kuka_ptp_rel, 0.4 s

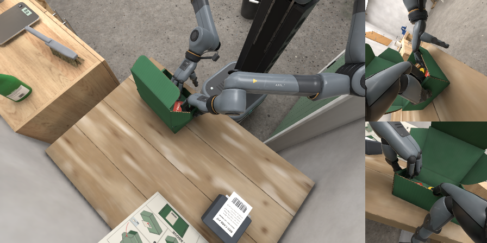R joints 15 27 -58 101 -14 -53 81, 518 7 19, 16 28 -95, 99 -2 16, 96, tips 16 -13 122, 29 105 124, 6 107 125, -18 108 121. L joints 29 48 -45 102 70 -47 -54, 575 117 55, 35 -1 -94, -5 100 -3, 4, tips 17 -37 123, 24 -56 125, 6 -58 124, -14 -60 120. Torso joints 709. Base. Camera 783 318 754, -20 -27 -94, -76 65 -2

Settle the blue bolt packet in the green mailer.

R: PTP_REL {A1 1.89, A2 0.23, A3 0.50, A4 1.68, A5 7.31, A6 -4.11, A7 -3.13}
R: GRIP(85.9)
R: SET_thumb({thumb_x -0.1, thumb_y 11.1, thumb_z 1.9})
R: SET_index({index_x -1.1, index_y -12.7, index_z 1.3})
R: SET_middle({middle_x 0.0, middle_y -11.2, middle_z 0.0})
R: SET_ring({ring_x 0.9, ring_y -7.5, ring_z 3.9})
L: PTP_REL {A1 -0.06, A2 0.31, A3 0.16, A4 0.73, A5 -0.22, A6 -0.21, A7 0.56}
L: GRIP(0.0)
L: SET_thumb({thumb_x -5.3, thumb_y 26.0, thumb_z 12.0})
L: SET_index({index_x 1.9, index_y -18.0, index_z 9.0})
L: SET_middle({middle_x 0.0, middle_y -7.4, middle_z 3.8})
L: SET_ring({ring_x 1.0, ring_y -0.7, ring_z 0.9})
